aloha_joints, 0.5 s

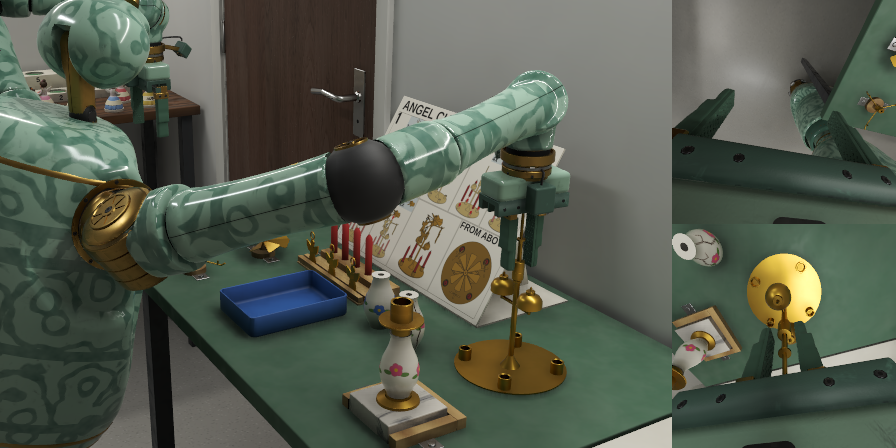R joints 143 53 -119 70 -112 120 -109, 590 -437 167, 0 0 -100, 99 -14 0, 25. L joints 27 133 4 121 164 -96 54, 390 366 202, 0 0 -100, 0 -100 0, 110. Torso joints 166. Base. Camera -239 -1266 636, 51 79 -35, 84 -54 1
[0.472, 2.330, 0.062, 2.113, 2.855, -1.679, 0.940, 1.00, 2.493, 0.919, -2.085, 1.224, -1.946, 2.088, -1.911, 0.23, 0.166, 0.000, 0.000, 0.000]

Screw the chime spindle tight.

[0.472, 2.330, 0.062, 2.113, 2.855, -1.679, 0.940, 1.00, 2.492, 0.916, -2.085, 1.218, -1.946, 2.089, -1.914, 0.00, 0.166, 0.000, 0.000, 0.000]
